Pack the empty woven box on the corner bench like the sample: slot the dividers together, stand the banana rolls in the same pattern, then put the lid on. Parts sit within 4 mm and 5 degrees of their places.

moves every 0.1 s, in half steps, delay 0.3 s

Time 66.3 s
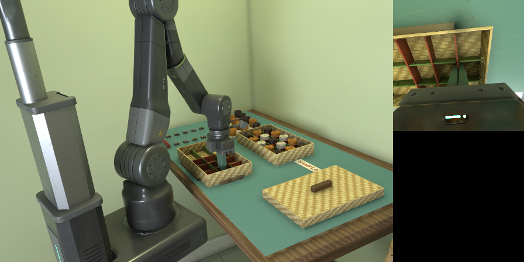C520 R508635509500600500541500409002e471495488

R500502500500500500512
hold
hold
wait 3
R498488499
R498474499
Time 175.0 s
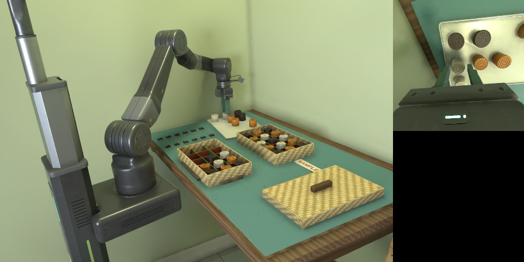C520 R524628654500600499526500403043e471531589

hold
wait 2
R500490497
R500474497
R500450497
R498432493
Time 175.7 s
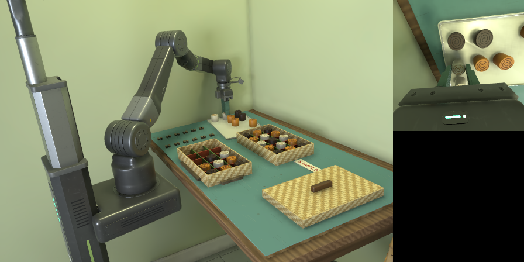C520 R524629654500600499526500403034e471531589

R492430475
R486438452
R477452424
R473468405
R471480398
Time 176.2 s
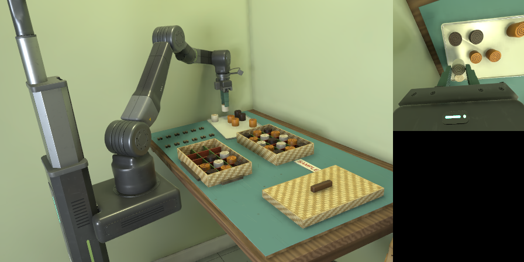C520 R523615651500600500526500403034e468522582

R470488395500500500500
R469494394
R469498394
R468498395
R468498395
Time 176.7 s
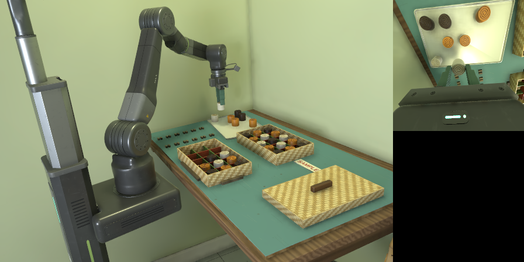C520 R516608627500600500526500403034e461508565

R469498394
R469498396
R469498396
R468498395
R468498395
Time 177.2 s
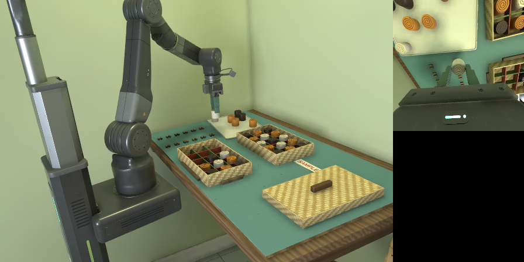C520 R508608598500600500526500403034e453497546

R470498395
R470498395
R469500396
R469500396
R469502396
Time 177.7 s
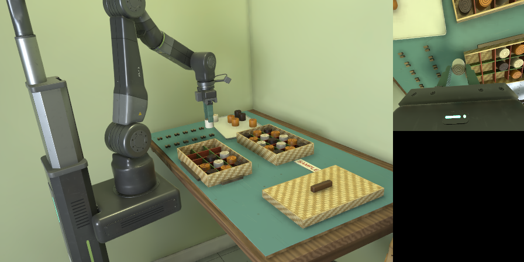C520 R500608565500600500526500403034e440490523

R469506396
R471512400
R473522410
R477530424
R488532451
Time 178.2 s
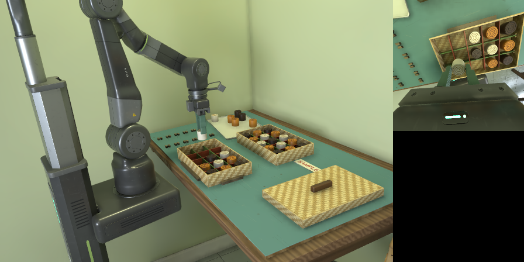C520 R492609536500600501526501403034e426490511

R496532476
R499522492
R501510498
R500504500
hold
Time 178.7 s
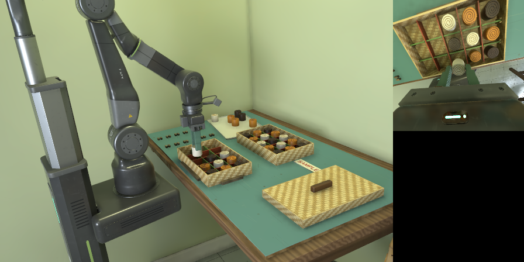C520 R488618522500600500526500403034e427490512

hold
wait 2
R502500501
R502500504
hold
hold
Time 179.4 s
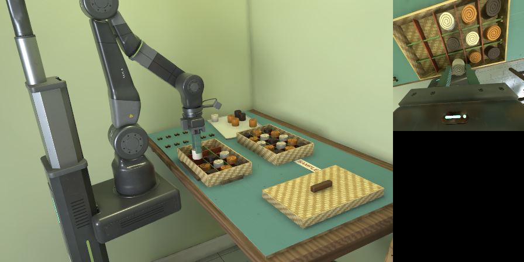C520 R488618522500600500526500403034e428490513

R500500500
hold
R500502500
R500510500
R500520500
R500532500
R500540500
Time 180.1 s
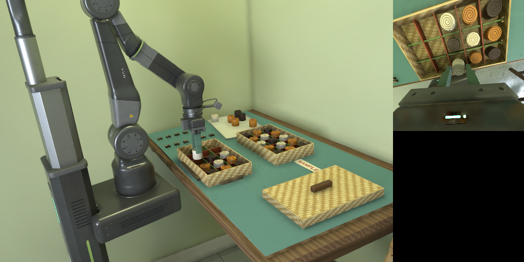C520 R488619522500600500526500403034e430490513

R500536500
R500524500
R500514500
R500506500500500500503
hold
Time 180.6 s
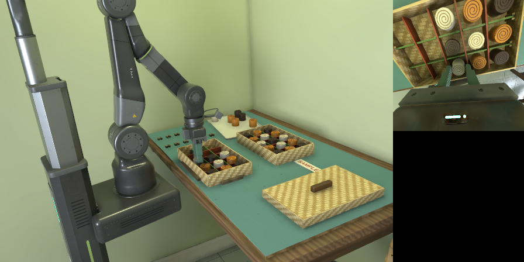C520 R488628522500600500526500403034e441490518

hold
hold
hold
hold
R499490502
R499476502
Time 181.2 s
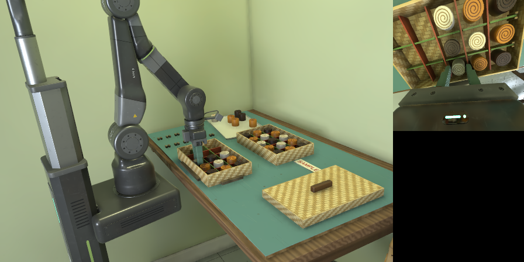C520 R488629522500600500526500403037e442490519

R502454504
R507440514500500500506
R516440540
R529450566
R539464584
R543478595
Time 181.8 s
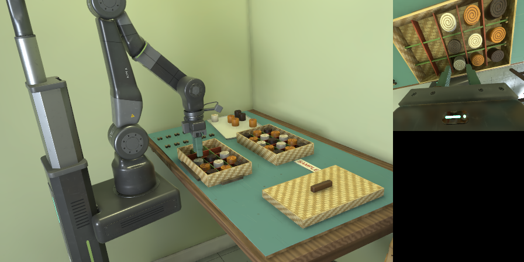C520 R489618524500600500526500403037e429490513

R543490598
R546496598
R546500598
R543500598
R543500598
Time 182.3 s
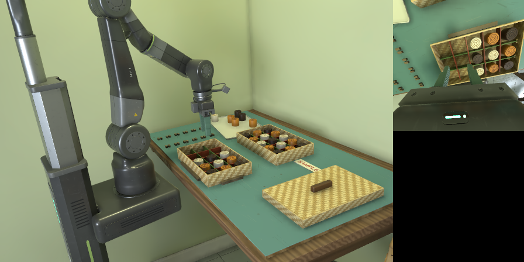C520 R500611549500600499526499403043e440490521

R544500597
R544500597
R544500597
R543500595
R543500595
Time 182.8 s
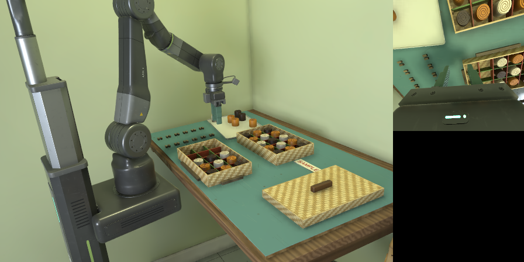C520 R510611574500600499526499403043e451494535

R542502597
R543508595
R541516594
R540524590
R534538575
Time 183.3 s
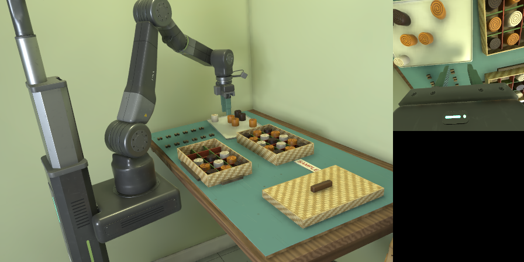C520 R523611605500600499526499403043e465505557

R525548557
R514546533
R505536512
R502520501
R501510498
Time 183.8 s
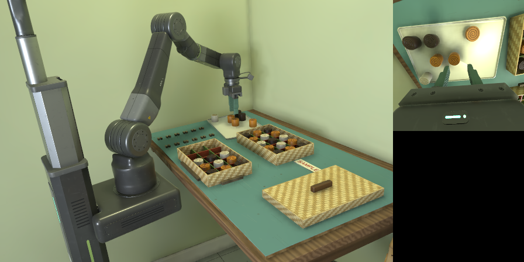C520 R532621627499600499526499403043e473518573

R500504497
hold
hold
hold
hold
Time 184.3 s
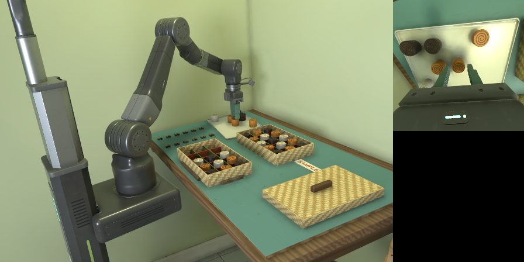C520 R533626628500600500526500403043e474519574

hold
R498496496
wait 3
R500510497
R498518499500500500490
R498516499
R498508499
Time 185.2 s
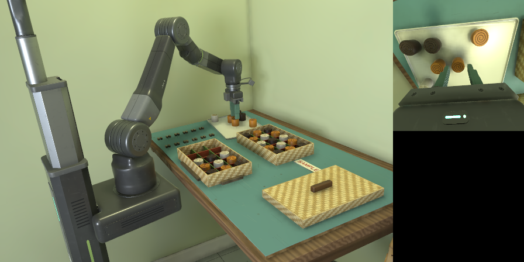C520 R533626627500600500526500403043e474519574

hold
R500500497501500498495
hold
hold
hold
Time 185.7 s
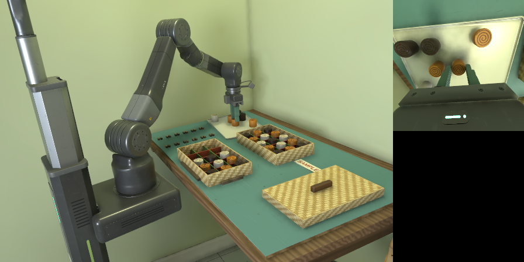C520 R532629627500600500526500403035e475520575

hold
hold
R498498499500500500508
hold
hold
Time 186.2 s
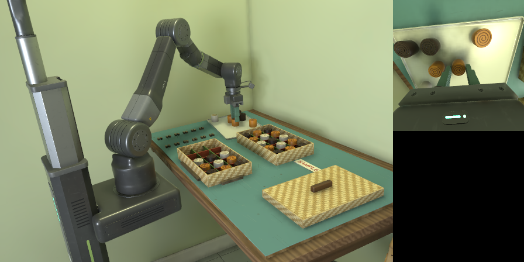C520 R533630627500600500526500403035e475520575

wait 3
R500496497
R500496497500500500490
hold
R498500499
hold
R497500497502500501490
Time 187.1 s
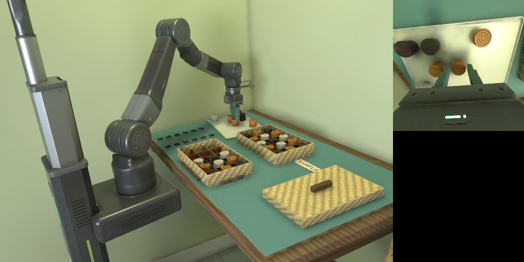C520 R533629627500600500526500403043e475520575

R498500496502500501490
R500500497500500500500
R500500497500500500505
hold
hold
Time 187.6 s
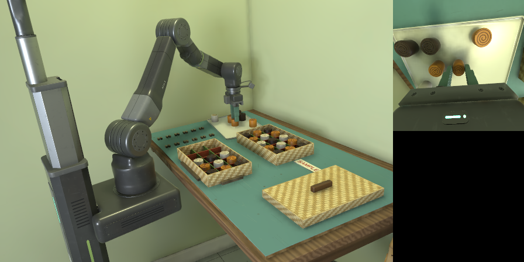C520 R532629627500600500526500403029e475520575

hold
hold
hold
R498498499500500500508
hold
hold
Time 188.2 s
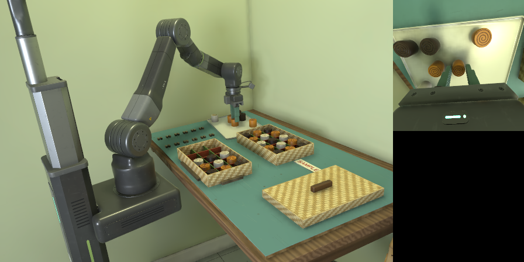C520 R532630627500600500526500403034e475520575

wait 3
R500496497
R500496497500500500491
hold
R498500499
hold
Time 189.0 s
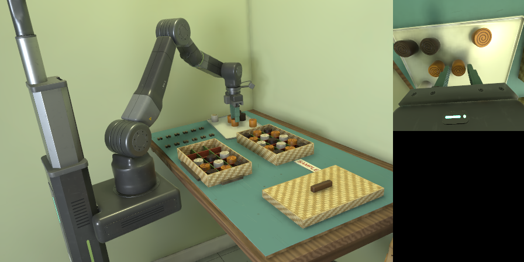C520 R532629627500600500526500403042e475520575

hold
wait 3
R498490499
R498476499
R500454497
R498438496
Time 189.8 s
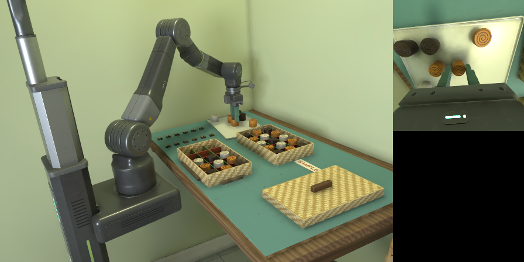C520 R532629627500600500526500403034e475520575

R491434482
R481438463
R467452439
R454466420
R449478411
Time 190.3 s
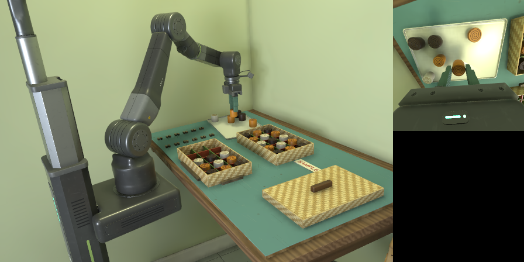C520 R530614623500600500526500403034e470512567

R449486408
R449492408
R449496408
R448498410
R448498410
